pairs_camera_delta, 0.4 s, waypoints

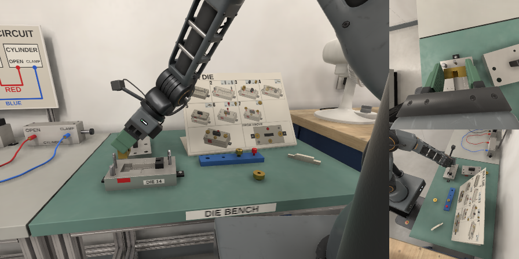R -179 29 476, -71 69 13, -12 -30 95, 46. Base. Camera 276, -1 -95 -30

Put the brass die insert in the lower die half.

position x=+0 y=+26 z=+8 grip=-10 | base forward=+0 left=+0 turn_left=+0.0
